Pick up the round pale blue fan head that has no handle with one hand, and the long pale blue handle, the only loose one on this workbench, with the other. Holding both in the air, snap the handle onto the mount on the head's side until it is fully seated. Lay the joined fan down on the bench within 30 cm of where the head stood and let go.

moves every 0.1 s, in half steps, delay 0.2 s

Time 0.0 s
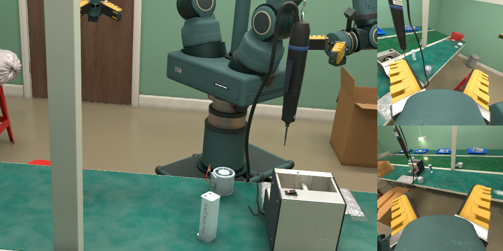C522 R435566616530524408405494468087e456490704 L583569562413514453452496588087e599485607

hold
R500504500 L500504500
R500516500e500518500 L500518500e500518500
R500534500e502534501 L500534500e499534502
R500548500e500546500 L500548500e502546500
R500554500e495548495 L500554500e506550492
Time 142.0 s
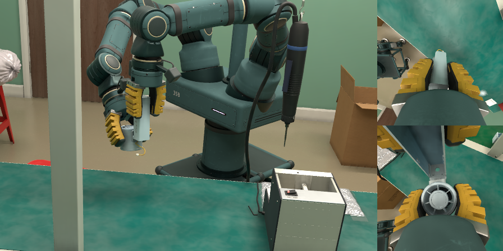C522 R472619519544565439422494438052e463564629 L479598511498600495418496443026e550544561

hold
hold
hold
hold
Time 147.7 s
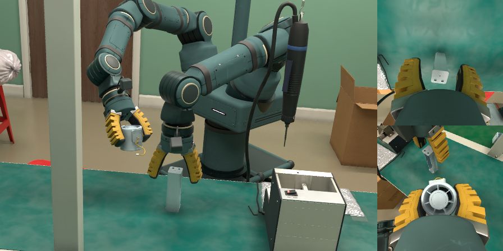C522 R472619519544565439422494438052e463564629 L499628491500600492401502516065e560560552

L503494512461500508500
L501492512461500508500
L501492512463500507500
L501494512465500507500
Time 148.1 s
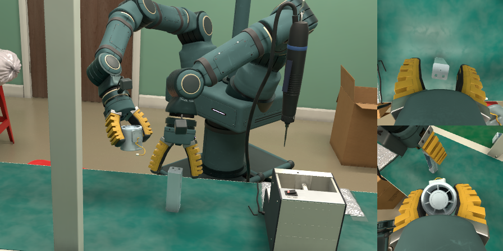C522 R472619519544565439422494437052e463564629 L499627494495592462401501517065e566548556

L503496512465500507500e503478512
L502494508471500507500e504488507
L501496506479500505500
L499498504486500503500
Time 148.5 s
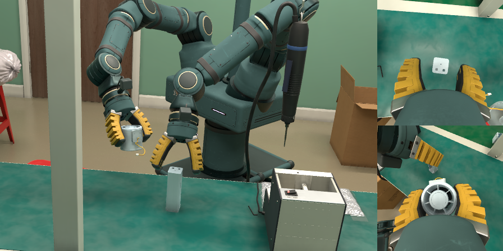C522 R472619519544565439422494438052e463564629 L499625497490578439401501517065e566540560

hold
hold
L501500498
hold
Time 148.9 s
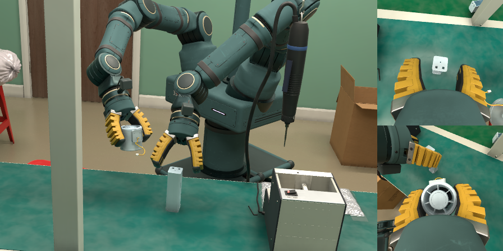C522 R472619519544565439422494438052e463564629 L499625498488571431401500517065e567540561

hold
L499508496
L498516492
L499528486500502500500
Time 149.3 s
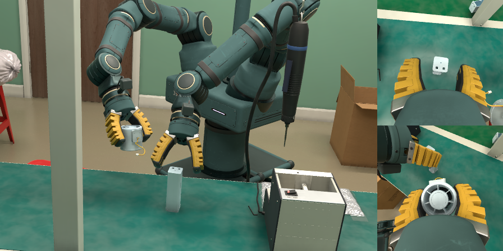C522 R472619519544565439422494438052e463564629 L500625497488571431401500517065e567540561

L498534482
L497532480
L495524481
L498516484
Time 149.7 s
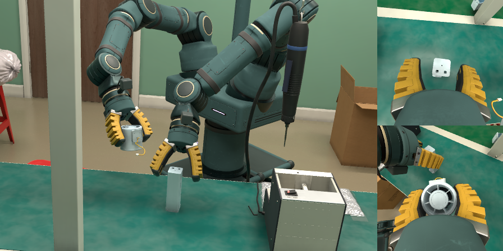C522 R472619519544565439422494438052e463564629 L499630495488571431402500517065e565544558

L500512490
hold
hold
L500500500500500500460
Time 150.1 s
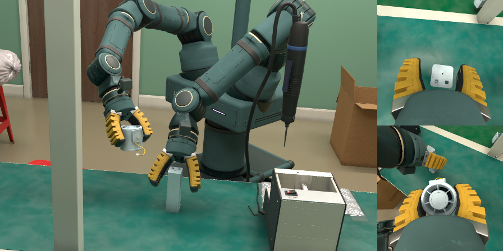C522 R472619519544565439422494438052e463564629 L499634491488571431402500517065e564548556

L500500500500500500460
L500500500500500500460
hold
L500500500500500500460
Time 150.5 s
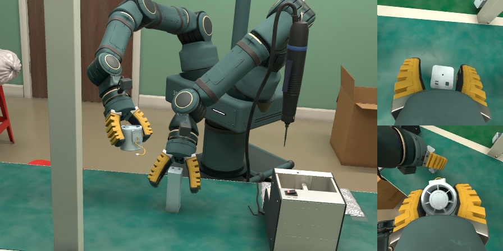C522 R472619519544565439422494438052e463564629 L499634491488571431402500517065e564548556

L500500500500500500471
hold
hold
hold
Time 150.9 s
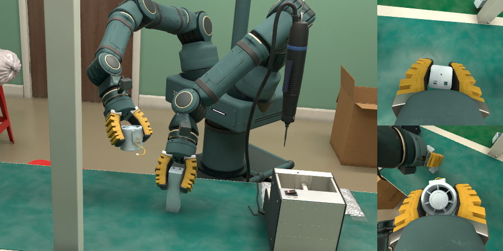C522 R472619519544565439422494438052e463564629 L499634491488571431402500517029e564548556

L500502500
hold
hold
L500492500
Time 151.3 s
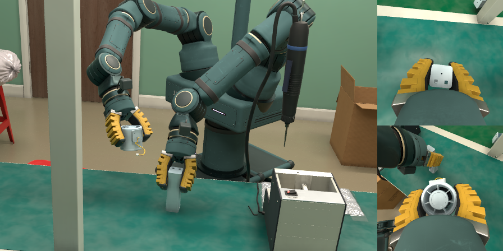C522 R472619519544565439422494438052e463564629 L499634491488571431402500517027e564548556

L500480500
L500460500
L500448500502500500500
L498444499507498502500
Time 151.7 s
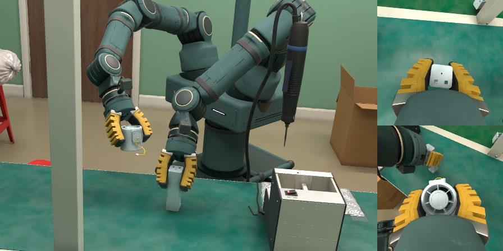C522 R472620519544565439422494438052e463564629 L499633491488571431402500517027e564547557

L497448497513494503500
L497462495520490505500
L495474495527486508500
L492486494531484509500
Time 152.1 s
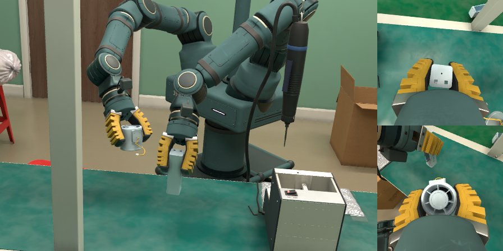C522 R472619519544565439422494438052e463564629 L499621491488574434401498515027e566540561

L490490494533484510500
L495494495533484510500
L497492495533484510500
L497494497535484508500
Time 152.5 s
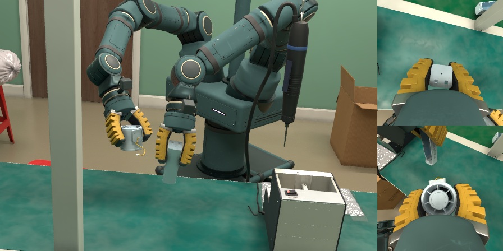C522 R472619519544565439422494438052e463564629 L497617490489586450401490503027e565542559

L497494497535482508500
L500494498534482506500
L500492500534484506500
L500492500534484506500
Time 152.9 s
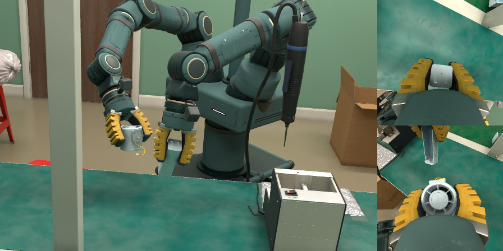C522 R472619519544565439422494438052e463564629 L496616489489594469402485490027e565548556

L500492498536484505500
L501494498534484506500
L500492500535482508500
L500492500533482508500
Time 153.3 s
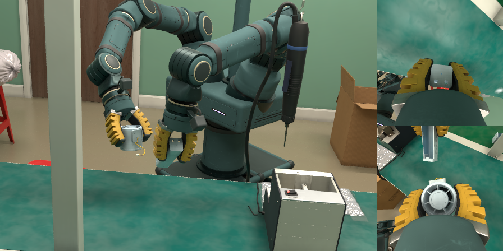C522 R472619519544565439422494438052e463564629 L496614489486599495405485472027e560556553

L500492500533482508500
L500492500533480510500
L500492498531480511500
L497494503527484510500
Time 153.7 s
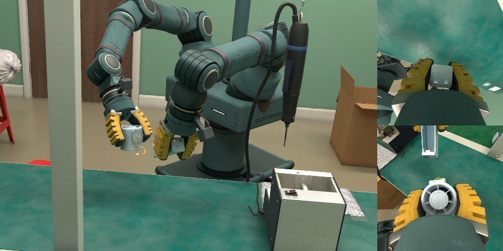C522 R472619519544565439422494438052e463564629 L497612489479596517411488457027e553565551

L494498508520488507500e437548511
L491502513514492505500e504508499
Re494506501 L490504519511494503500e551482488
L487504522507496502500e555478489
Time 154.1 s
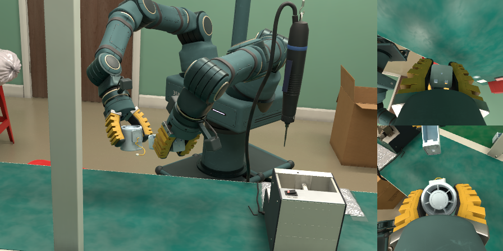C522 R472620519544565439422494438052e463564629 L496611489470590531417491445027e540576552

L480510528504496501500
L478508526
R502498500 L485506522
L489504515
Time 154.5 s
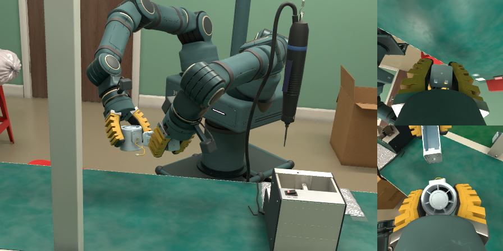C522 R472620519544565439422494438052e462564630 L493612493467587536419494441027e550573550

L494502508
hold
hold
hold
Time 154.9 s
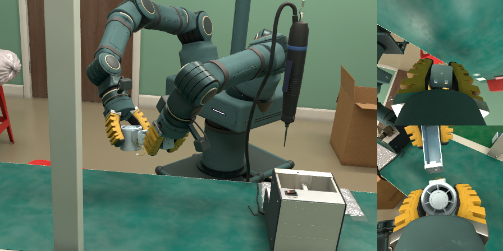C522 R472619519544565439422494438052e462564630 L490613497466587536420494441027e554571550

hold
L496502507500498500500
L491502515498494500500
L490502519498492500500
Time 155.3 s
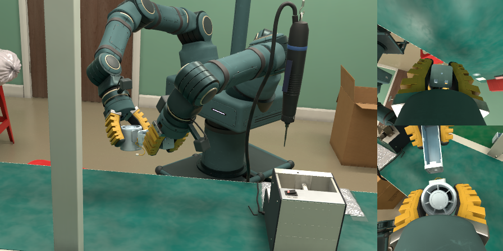C522 R472619519544565439422494438052e462564630 L490613497466587536420494441027e554571550

L490500519498494500500
L491502515500496500500
L494502510
L497502503
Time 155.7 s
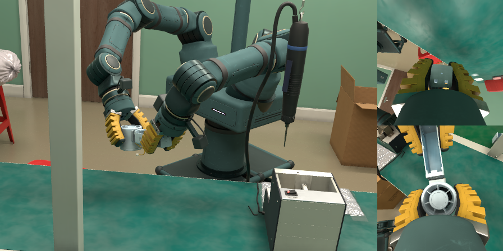C522 R472619519544565439422494438052e462564630 L488614501465587534422493437027e559568550

L496502501
L496504499
L496504499
L496506499500502500500
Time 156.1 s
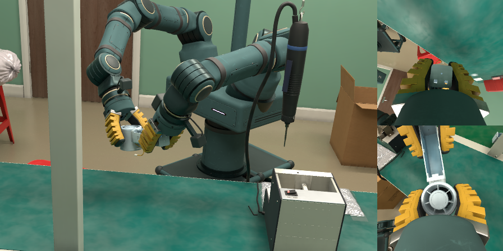C522 R472619519544565439422494437052e462564630 L487614502464587533423493436027e559567550

L496506499500502500500
L496506499502502501500
L494506499504504501500
L494506501504504501500
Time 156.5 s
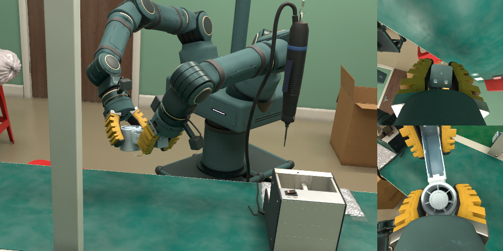C522 R472620519544566439422494438052e462564630 L487615501464587534422493437027e558568550

L495504503502504500500
L497502505
L496500507
hold
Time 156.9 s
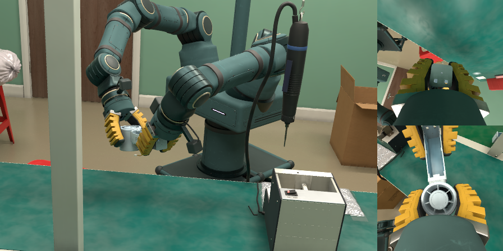C522 R471620519544566439422494438052e462564630 L486615501464585538421494439027e555571550

hold
hold
hold
hold
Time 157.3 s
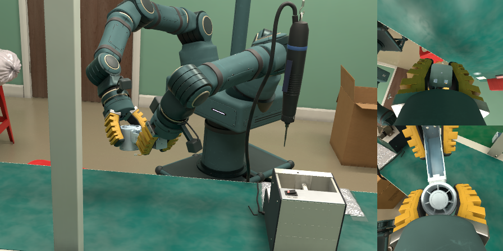C522 R471620520544566439422494437052e461564630 L486615502465586538421494439027e555570550

hold
hold
hold
hold
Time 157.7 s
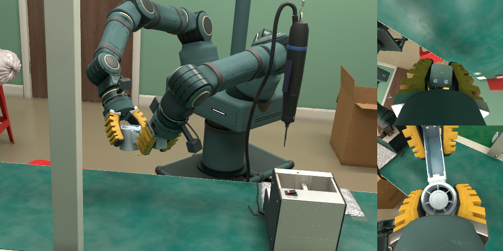C522 R471620520544566439422494437052e461564630 L486615502465586538421494439027e555570550

hold
hold
hold
hold
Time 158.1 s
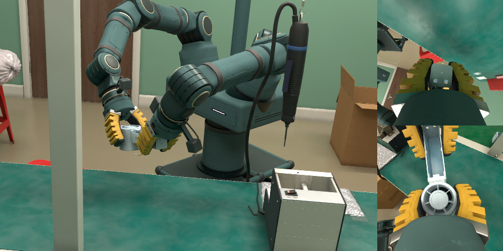C522 R471620520544566439422494437052e461564630 L486615502465586538421494439027e555570550

hold
L495502505
L492504510
L489504513
L487504515e506506499
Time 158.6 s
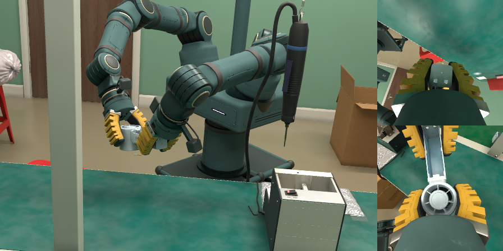C522 R471620520544566439422494437052e461564630 L486615502465586538421494439027e555570550

L487506515e504504499
L487508515e502504500
L487506515
hold
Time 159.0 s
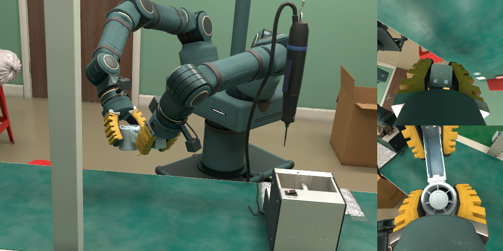C522 R471620520544566439422494437051e461564630 L485616503464586537421494439027e557571549

L489504513
hold
hold
hold
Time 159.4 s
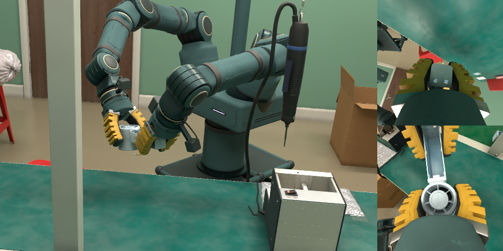C522 R471620520544566439423494437051e461564630 L485616503464586537421494439027e557571549

hold
hold
hold
hold
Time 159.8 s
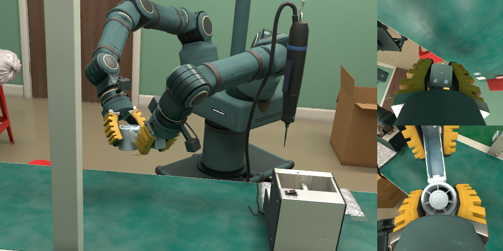C522 R471620520544566439423494437051e461564630 L485616503464586537421494439027e557571549

hold
hold
L492504510
L494502508
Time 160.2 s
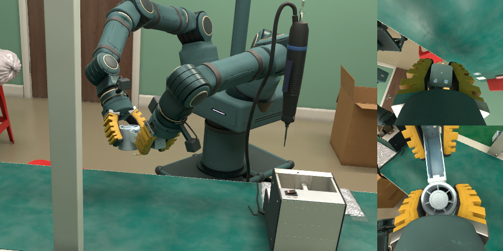C522 R471620520544566439423494437051e461564630 L485616503464586537421494439027e557571549

L497502503
L498500500
L500500500
L502500500
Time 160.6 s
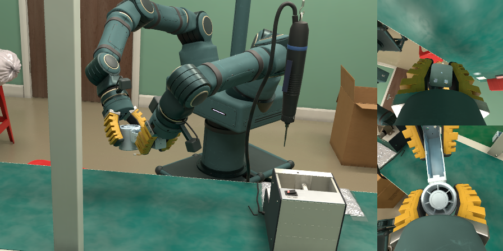C522 R471620520544566439423494437052e461564630 L485615502465586537421494439027e556571549

L500500500
hold
hold
hold
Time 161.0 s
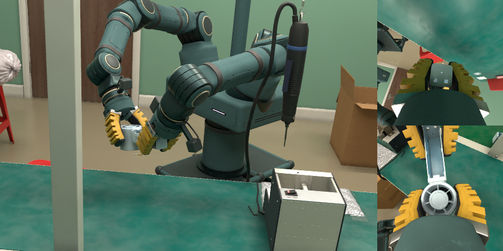C522 R472619519544566439422494437052e462564630 L486615502465586537420494440027e556571549

L500502500
hold
L501500498
hold
hold
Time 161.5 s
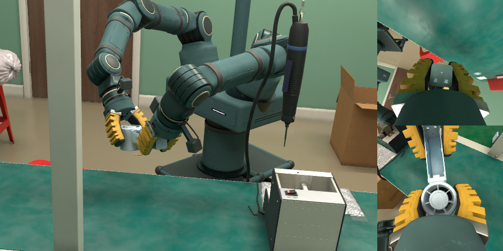C522 R472619519544566439422494438052e462564630 L486615501465586538420494440027e555572549

hold
L499502502
L496502507502500501500
L493504512
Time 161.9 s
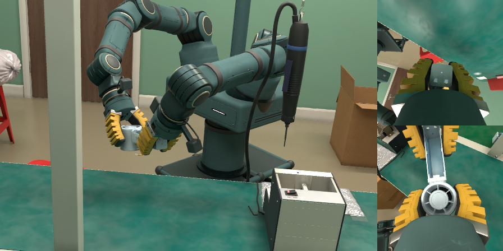C522 R472619519544566439422494438052e462564630 L486615501465586538420494440027e555572549

L489504515
L487504515
L487504515
hold
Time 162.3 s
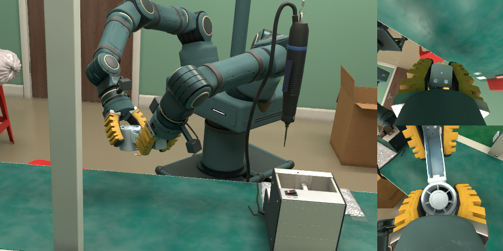C522 R471620520544566439423494437052e461564630 L486616502464585538421494439027e556571549

L489504513500502500540
L488504511500502500540
L490504511500502500540
L490504511502502500540
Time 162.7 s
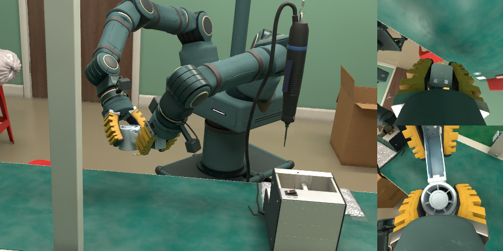C522 R471620520544566439423494437052e461564630 L485616503464586537421494439027e557571549

L492504510502502500540
hold
hold
hold
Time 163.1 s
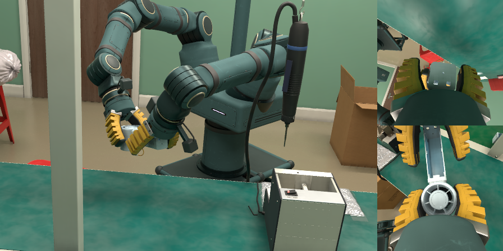C522 R472619519544566439422494438052e462564630 L484616504465585538420494440067e556571549

hold
hold
hold
hold
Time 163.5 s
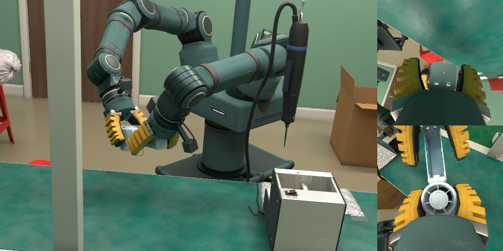C522 R472619519544565439422494438052e462564630 L484616504465585538420494440067e556571549

L503492497
L508480492
L513464485
L518454481
L524448482496500499500
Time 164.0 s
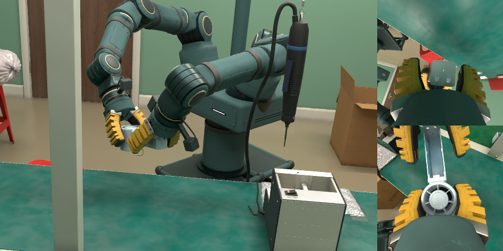C522 R472619519544565439422494438052e462564630 L484615504465585538420494440067e556571550

L528446489493500496500
L532444503487500491500
R500500500 L533448519485498487500
R504504499502504500500 L535452526480498484500
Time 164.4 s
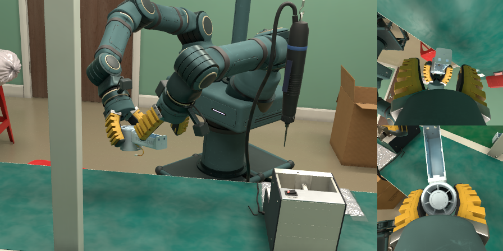C522 R472619519544565439422494438052e462564630 L490604500466587536420493440067e556566551

R509508496504508501500 L534458529480498484500
R514516490507512502500 L527466524485500487500
R518520487509516502500 L518478516490500492500
R521524485511520502500 L508490506495500495500
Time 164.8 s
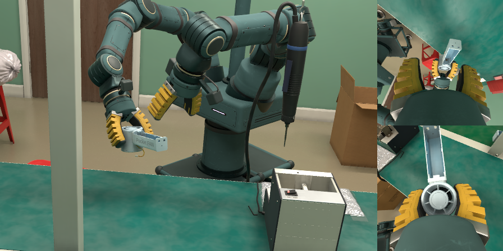C522 R473620519543566438421495439052e463564629 L496594504475594523421493440067e567552554

R523528486513522503500
R525528486513524503500
R525528486513524503500
R525528484513522503500
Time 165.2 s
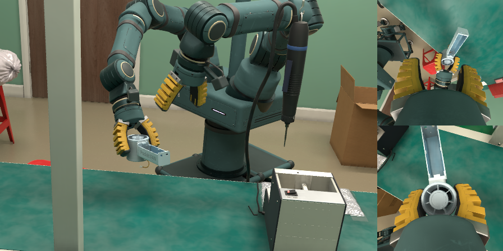C522 R477625516533572439413498450052e470563625 L499591507479596518420494440067e570547557

R525526484513522503500
R523526486511522503500
R520526491509520504500
R514526497507514502500
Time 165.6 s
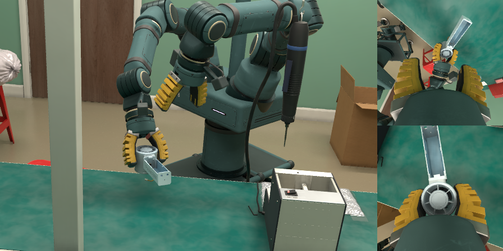C522 R482631513522578442406501465052e481565620 L499591507479596519420494440067e570547557

R507528502505508503500
R500526510502504501500
R498526515
R497522513
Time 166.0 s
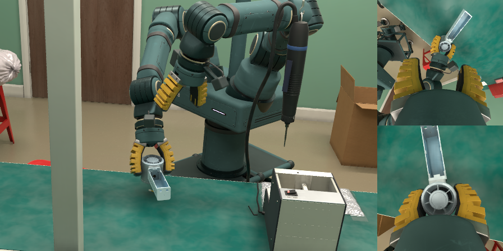C522 R485636511515581444403501475052e488568618 L499591507479596519420494440067e570547557

R498520511
R498516509
R498514507
R499510504
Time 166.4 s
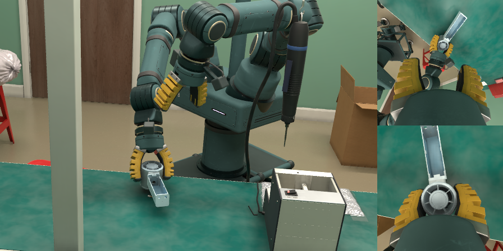C522 R485642514514582444403500476052e487567618 L499591507479596519420494440067e570547557

R500506502
hold
hold
hold
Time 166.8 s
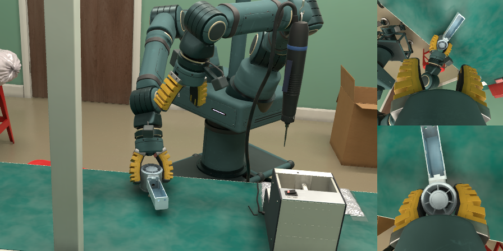C522 R485644515514582444403500476052e486568618 L499591507479596519420494440067e570547557

R499492502
R497484503
R497470503
R495462505
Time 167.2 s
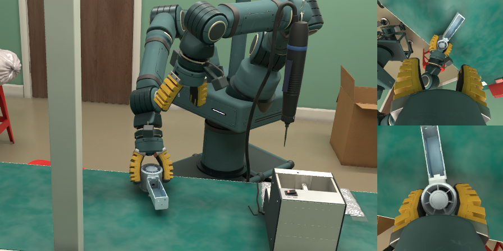C522 R485644515514582444403500476052e486567618 L499591507479596519420494440067e570547557

R491454506500498498500
R487458507495494497500
R481468507490490494500
R477474508485486491500
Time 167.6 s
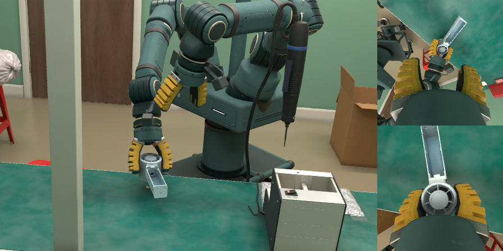C522 R484636516514582444403501476052e485561620 L499591507479596519420494440067e570547557

R473480509483484490500
R471480507481482488500
R473482507483482488500
R473482507483482488500
